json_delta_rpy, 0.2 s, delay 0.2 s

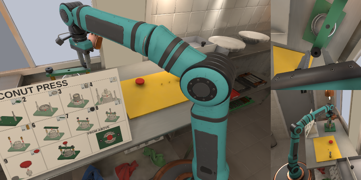R 673 384 182, -1 1 -100, 87 50 0, 40. Base. Camera 4 398 533, 70 -30 -64, -39 -92 1

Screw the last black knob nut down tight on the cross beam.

{"arm": {"position": {"x": 0.6, "y": 0.3, "z": 0.0}, "rotation": {"roll": -0.2, "pitch": -0.2, "yaw": 23.9}}}
